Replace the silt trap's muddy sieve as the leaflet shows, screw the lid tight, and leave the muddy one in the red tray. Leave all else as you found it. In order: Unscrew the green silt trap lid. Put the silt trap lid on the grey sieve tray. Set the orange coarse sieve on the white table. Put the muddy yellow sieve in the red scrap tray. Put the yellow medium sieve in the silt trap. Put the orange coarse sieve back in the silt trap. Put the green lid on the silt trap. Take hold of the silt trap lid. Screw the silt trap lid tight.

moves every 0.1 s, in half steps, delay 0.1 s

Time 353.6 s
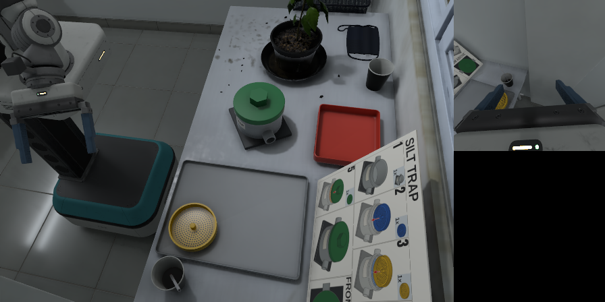C556 R410627334511557419401496484110e361527430

hold
B504500500
B514500500
B525500500
B531500500
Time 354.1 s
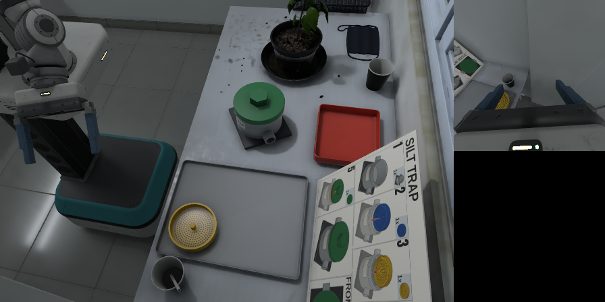C556 R414627333511557419401497484110e363527430

B529500500
B522500500
hold
hold
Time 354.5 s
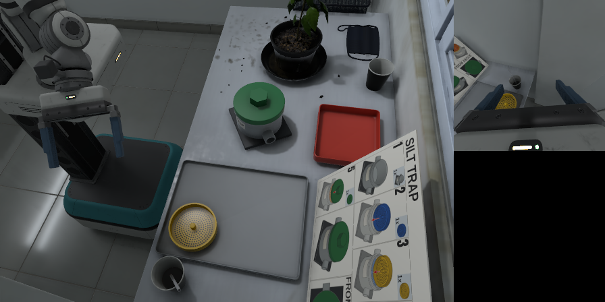C556 R425627331511557419401496484110e375527427

hold
hold
hold
hold
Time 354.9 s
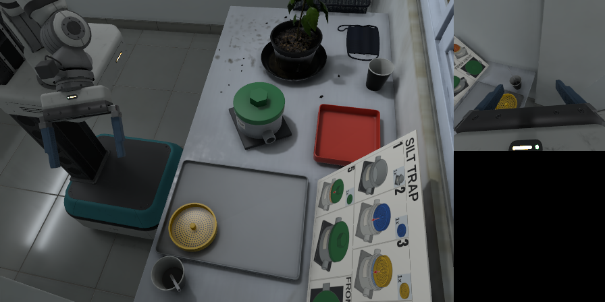C556 R425627331511557419401496484110e375527427

hold
hold
R506500505504502493500
R513500511505506485500
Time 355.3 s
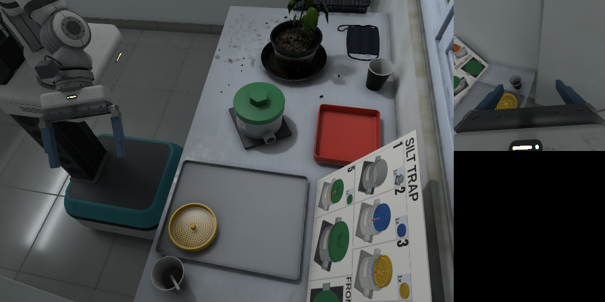C556 R425627331511557419401497484110e375527427

R523498520510514471500
R534500530517520457460
R549500542526528444460
R559500552535536435460
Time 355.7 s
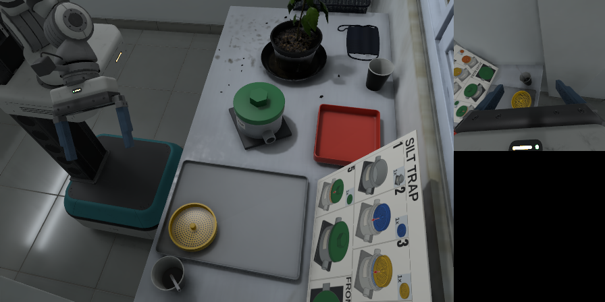C556 R431627337517562423403524497110e374527429

R567500558541544431500
R570500561546548429468
R572502562549554433500
R573504565553556437500
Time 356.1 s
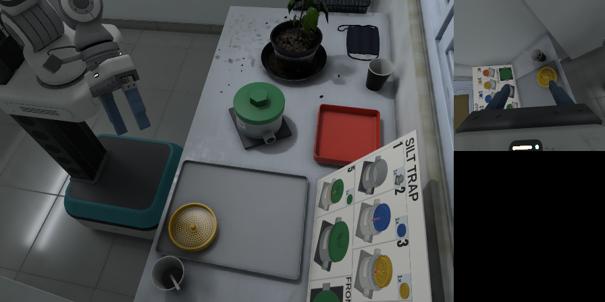C556 R445627349529572436433563540078e373527432

R574506568555560442500
R572506567557564448500
R570510566558566455500
R572512567560570460500
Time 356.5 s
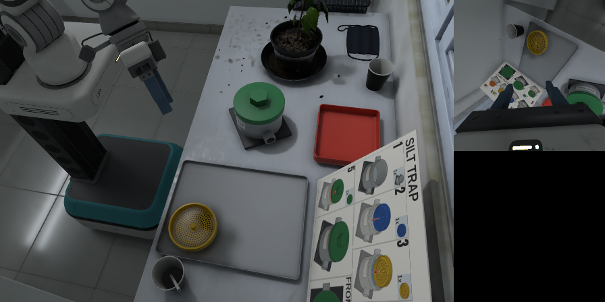C556 R459628362535580451482557580068e376527432

R571514568559574467500
R569516568558576473500
R567518567555578478500
R567522567554582482500
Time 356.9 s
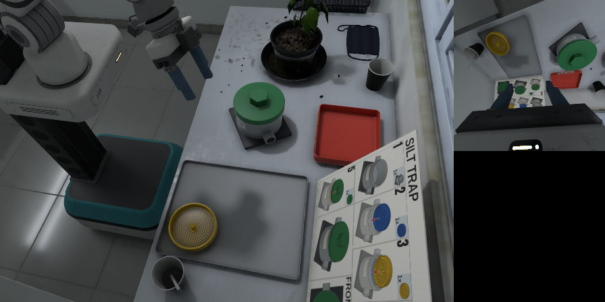C556 R476631378534589470548510587068e384528429

R566528566551586487500
R565532563548588493500
R562538560546588498500
R558542558541590502500
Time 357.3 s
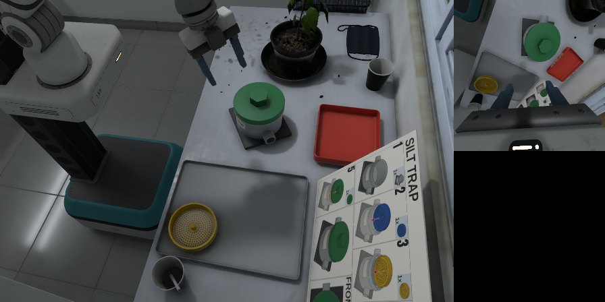C556 R491637392528595484590480537068e398532427

R554550553535594506500
R549558549530594508500
R541566543525596508500
R532570534522596511500
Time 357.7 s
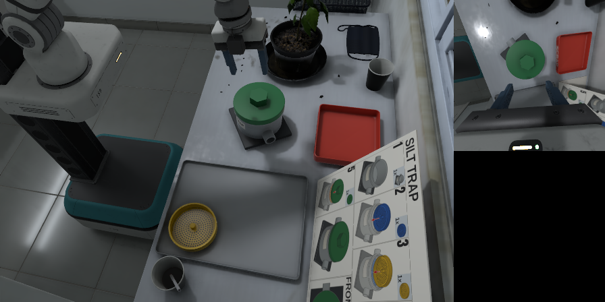C556 R502648403515599494592483466068e415540426

R521572526516594512500
R514570518512588512500
R506560510508574511500
R500548504505558509500
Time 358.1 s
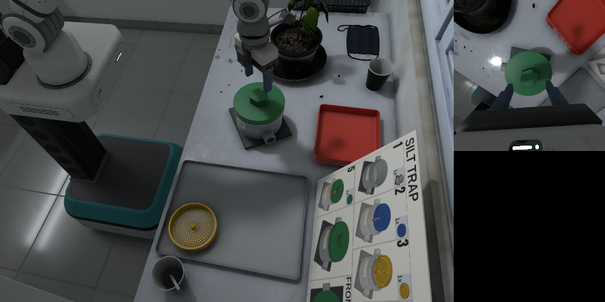C556 R507663408504600499551497414068e429551425

R499536502502536505500
R499526502501516503500
R500514500500506500500
hold
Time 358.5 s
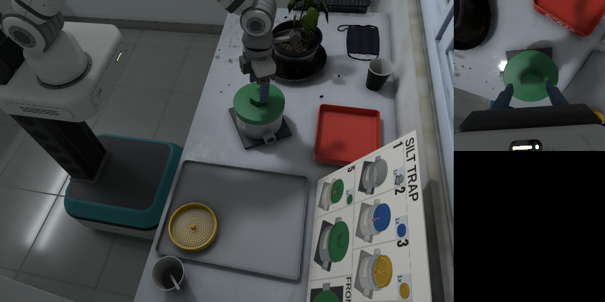C556 R507670409499600500530500405068e435556424

hold
hold
R501506498
R502512496
R502522496
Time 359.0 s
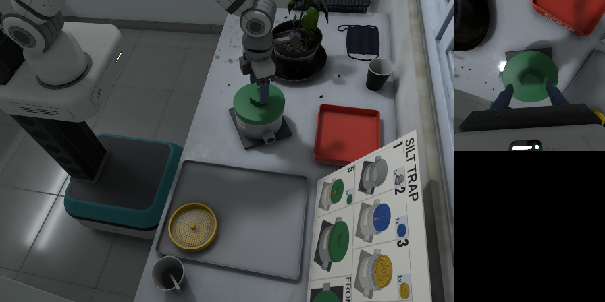C556 R507671409500600500529500404068e435556424

R501526498500502500500
R500524500
R500516500500500500460
R498508499500500500460
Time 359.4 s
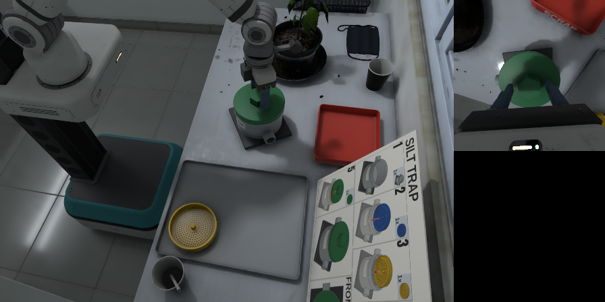C556 R507676408500600500528500404068e438559423

R500502500500500500460
R500500500500500500460
R499500502500500500460
R500498500500500500460
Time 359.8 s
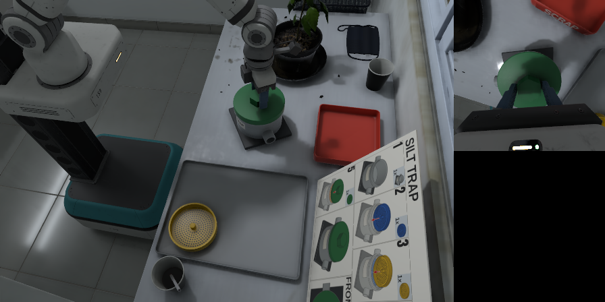C556 R507678408500600500528500404049e438560423

R500498500500500500490
R500498500500500500490
R500498500500496500490
R500498500500478500500
R500498500500454500500
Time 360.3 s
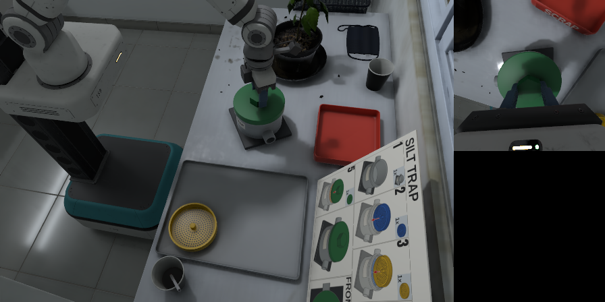C556 R507678408500600500528500404044e438560423

R500498500501422498500
R500498500501398498500
R500498500501386498500
R501498498503384499500
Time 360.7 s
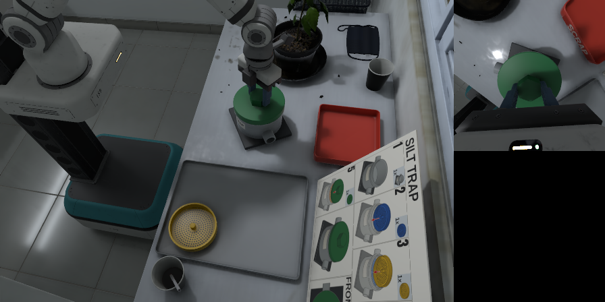C556 R507678408500600500573500432044e438559423

R501498498503386499500
R501498498503386499500
R501498498502386501500
R503498499502386501500
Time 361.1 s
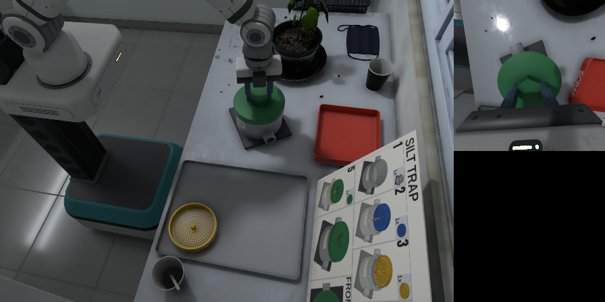C556 R507677408500600499599500511044e438559423

R503498499502386501500
R503498499502386501500
R503498499502386501500
R504498500502384501500
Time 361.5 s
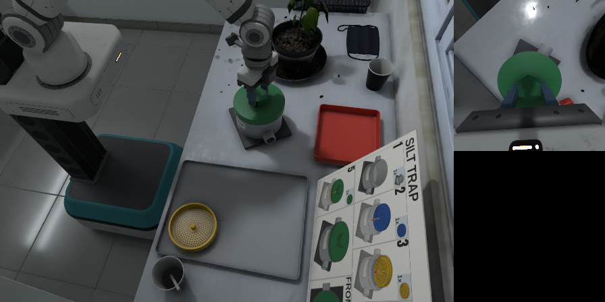C556 R507677408501600499556500583044e437559423

R504498500502384501500
R504498500502386501500
R504498500502386501500
R504498502502386501500
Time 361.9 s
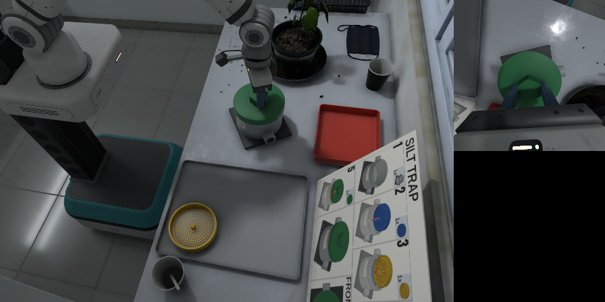C556 R507677408501600500474500596044e437559423

R504498502502386501500
R504498502502386501500
R503498504502386501500
R503498504502386501500
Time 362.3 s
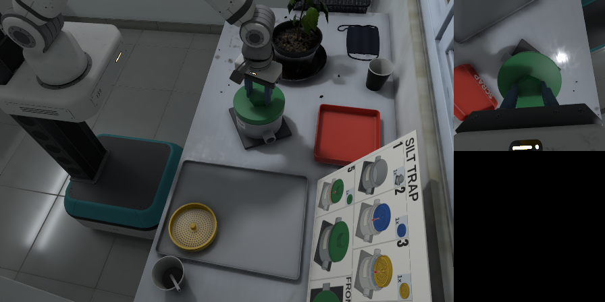C556 R507677408501600500410501543044e437559423

R503498504502386501500
R503498504502384501500
R501498503502386501500
R501498503502390501500
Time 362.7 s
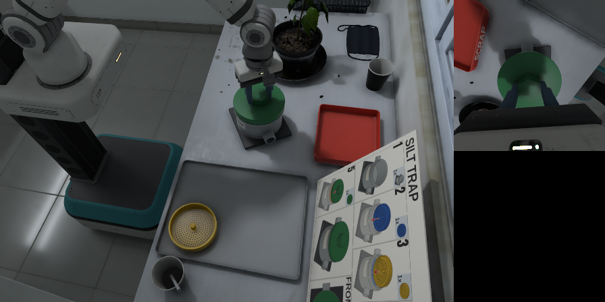C556 R507677408501600500409500459044e438559423

R501498503500412500500
R499498502500440500500
R499498502499468502500
hold
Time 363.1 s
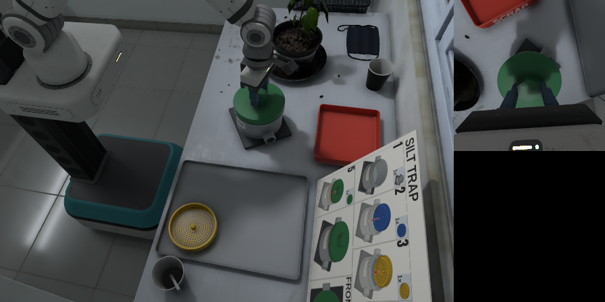C556 R507677408501600500453500412044e438559423

hold
R499498502499502502517
hold
hold
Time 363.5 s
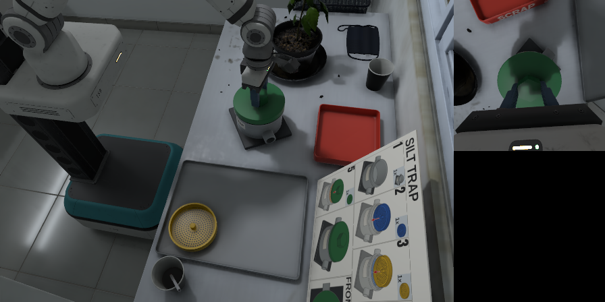C556 R507677408500600500457500410046e438559423

R500500500500500500500
R498500499500504500500
R498500499500522500500
R498498499500544500500
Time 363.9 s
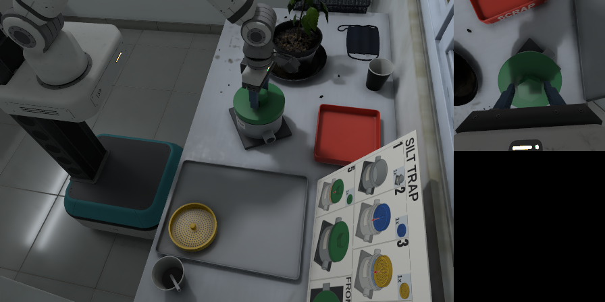C556 R507677408500600500456500410061e438559423

R498498499500574500500
R500498500500598500500
R500500500500610500500
R500500500500614500500
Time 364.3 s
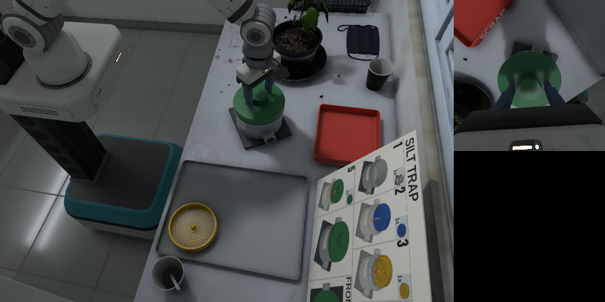C556 R507676408500600500417500444061e437559423

R500500500500614500500
R500498500499612502500
R500500500499612502500
R500500500500614500500
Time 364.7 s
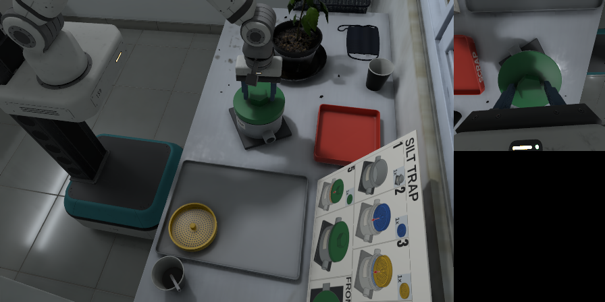C556 R507676408500600500403500525061e437559423

R500500500500614500500
R498498499500614500500
R500500500500614500500
R500500500500614500500
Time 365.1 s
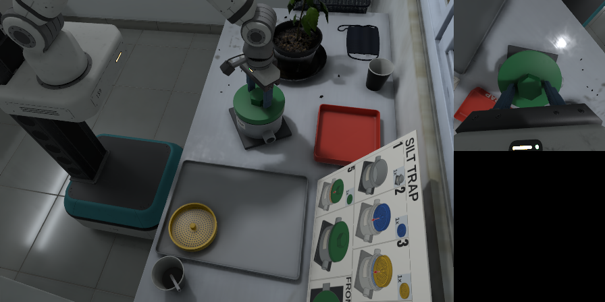C556 R507677408500600500455500589061e437559423

R500500500499612502500
R499498502499612502500
R499498502500614500500
R500500500500614500500
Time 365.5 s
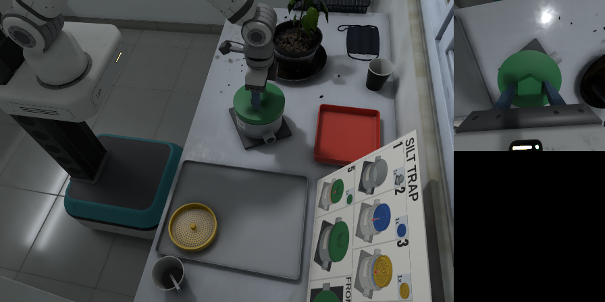C556 R507677408500600500537500593061e438559423

R498500499500612500500
R500500500498608499500
R500498500498586499500
R500500500500560500460
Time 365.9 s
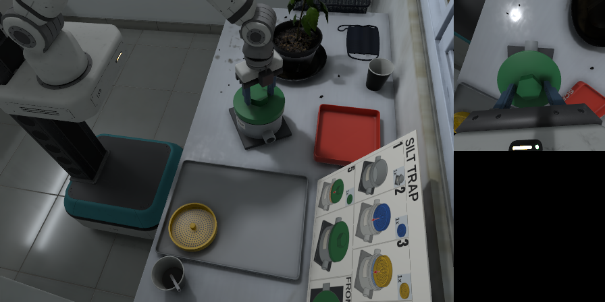C556 R507677408500600500594500535061e437559423

R500500500500532500460
R500500500500510500460
R500498500500500500460
R498500499500500500460
